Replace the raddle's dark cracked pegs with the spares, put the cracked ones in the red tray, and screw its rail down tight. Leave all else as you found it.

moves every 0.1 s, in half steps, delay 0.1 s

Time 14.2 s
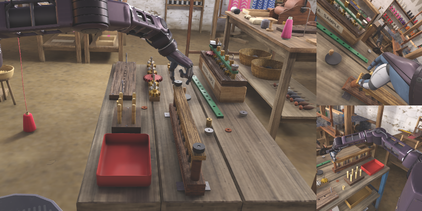C525 R525588483500600500600500501023t518513605i513561605m505537563r492534556l482533550e461527430

R438500483t495507500
R444498521t499502500
R481496547t501500500
R495500561
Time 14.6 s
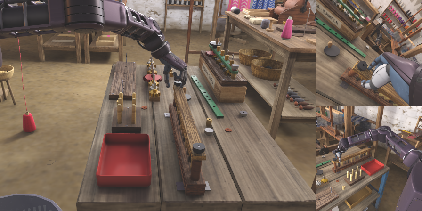C525 R519588478501600500600499501020t511517605i512562605m505537563r492534556l482533550e460524423

R488500561
R498500526i502494500
R521498484i502490500
R527498465i501493500
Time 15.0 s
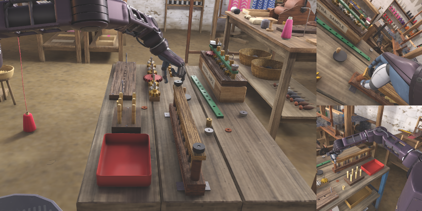C525 R519588487500600499600500501022t512517605i512566605m505537563r492534556l482533550e461525431

Ri500496500
hold
Ri500501500
R498498504i499502500
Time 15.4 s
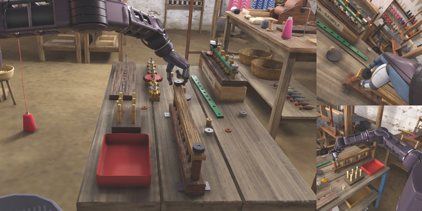C525 R522588483500600500600500501019t512517605i513559605m505537563r492534556l482533550e461526428

R488498489i499503500e497490485
R469498468e493482457
R467498472i500501500
R490498507
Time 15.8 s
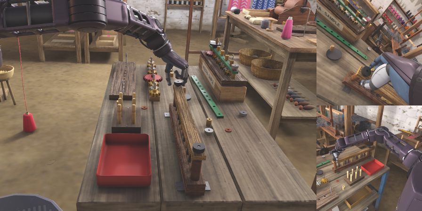C525 R521588481500600500600500501021t512517605i512564605m505537563r492534556l482533550e461525426

R504498545
R494498567
R501498559
R542498534i502492500
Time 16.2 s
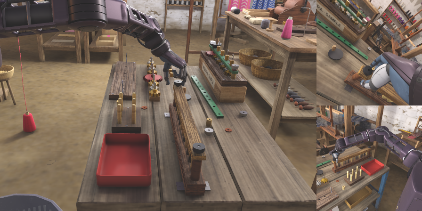C525 R520588484500600500600500500024t512517605i511569605m505537563r492534556l482533550e461525429

R559498499
R531500467i500499500
R502500446
R504496437
